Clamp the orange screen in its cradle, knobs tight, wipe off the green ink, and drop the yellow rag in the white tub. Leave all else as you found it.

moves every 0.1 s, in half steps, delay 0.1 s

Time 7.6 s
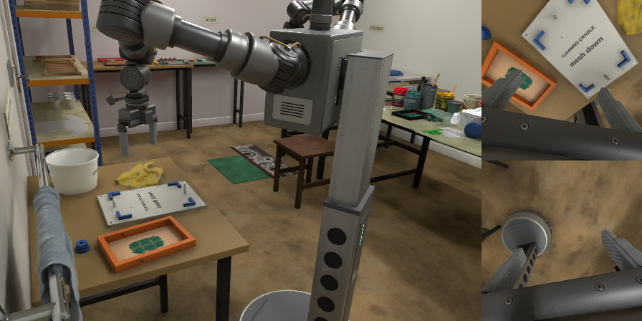C522 R559581692500600500549500587110e618496692 L429609525500600500549500587110e439511471

L500500498
hold
hold
hold
L499512492500518500460e497522488 B500500500
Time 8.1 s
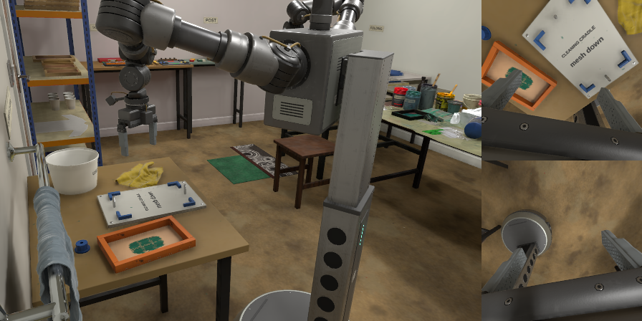C522 R559581692500600500548500588110e618496692 L430609524500600500548500588110e439511471

L498524482500538500460e496536477
L497542468500564500460e495556467
L498552460500582500460
L499562454500596500460e504554462
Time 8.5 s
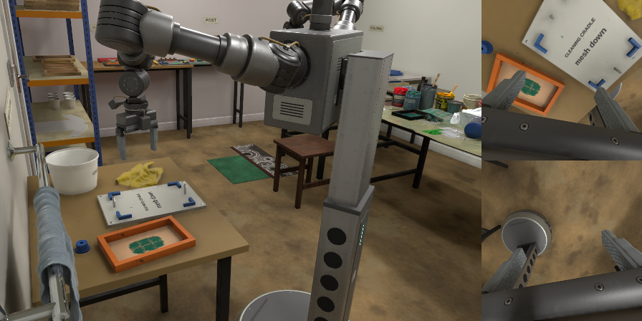C522 R559581692500600500548500588110e618496692 L429613521500600500569500573093e439517467

L497564455500602500466e506554462
L497564453500604500500e508558461
L497564453500604502500e510554461
L497566451500604502500e512546465
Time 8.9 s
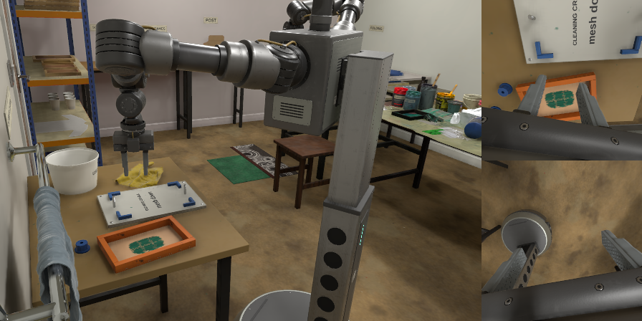C522 R559581692500600500548500588110e618496691 L429626512501600500599499512045e440529459

L497566451500604500500e514548465
L497562455500598500500
L498556460500590500500
L499540470500570500500
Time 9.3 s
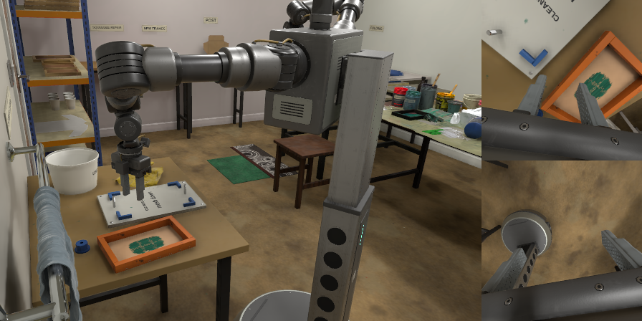C522 R559581692500600500548500588110e618496692 L428640502500600500583500444045e443538452

L498526480502548502500e512522481
L499514490502524502500e510518485
L500504496500508500500e505512492
Le500502500
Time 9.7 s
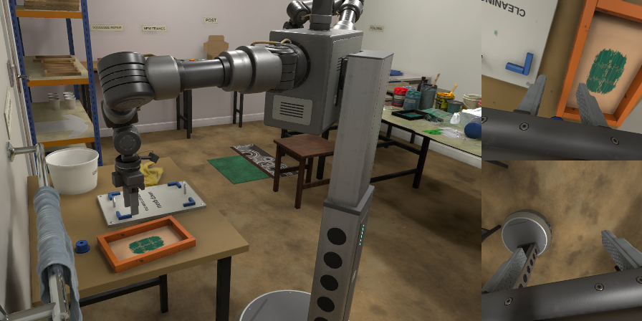C522 R559581692500600500548500588110e618496692 L428646497500600500556500417045e445543449

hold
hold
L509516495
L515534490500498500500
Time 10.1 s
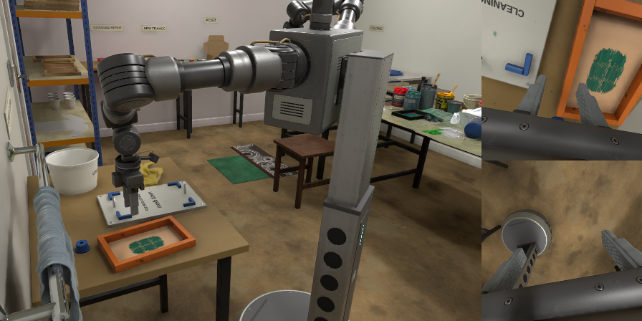C522 R559581692500600500548500588110e618496692 L428646497500600500556500417045e445543449

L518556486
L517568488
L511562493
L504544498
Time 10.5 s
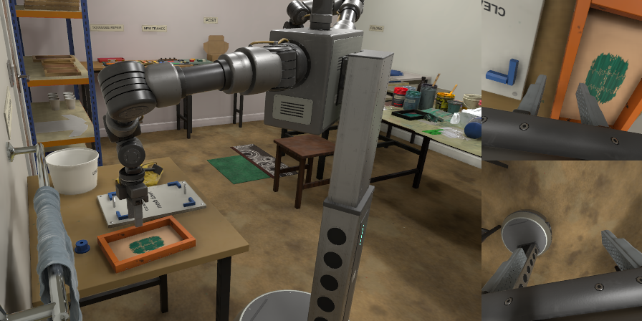C522 R559581692500600500548500588110e618496692 L432656495500600500557500418045e445548449

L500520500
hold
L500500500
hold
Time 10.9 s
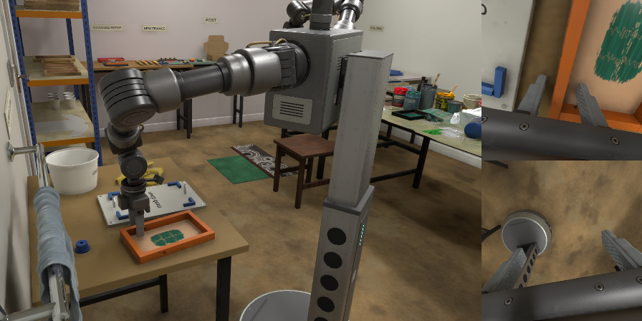C522 R559581692500600500548500588110e618496692 L432662495500600500557500418045e445552450

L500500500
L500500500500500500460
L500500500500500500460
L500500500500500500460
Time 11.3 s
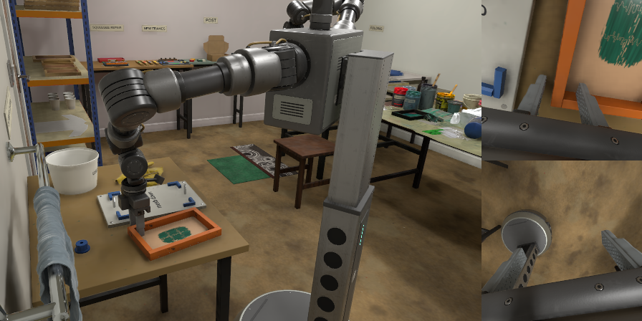C522 R559581692500600500548500588110e618496692 L432662495500600500557500418045e445552450

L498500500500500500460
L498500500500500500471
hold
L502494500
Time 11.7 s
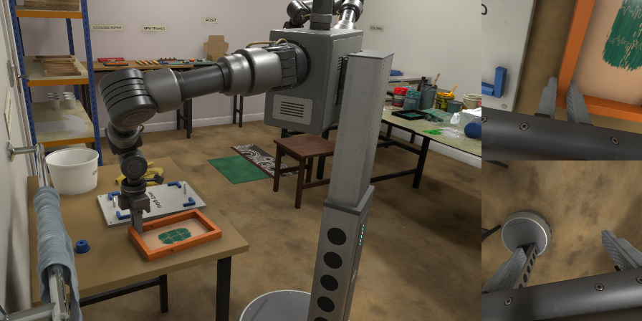C522 R559581692500600500548500588110e618496692 L432662495500600500557500418015e445552450

L502478500
L500456504e501472492
L498432518e496462500
L496418538e489458513
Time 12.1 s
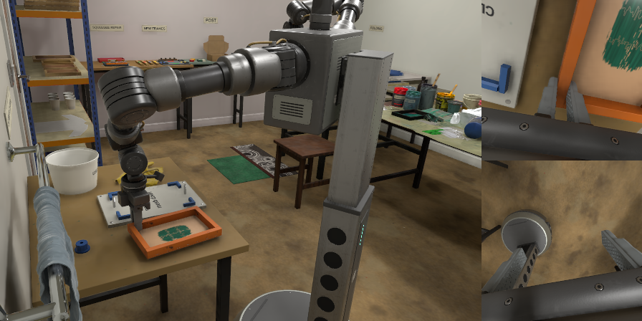C522 R559581692500600500548500588110e618496692 L432658495500600500557500418014e445549449

L493430568500504500500
L490452591498506500500
L488476609498508498500
L488492613500508498500
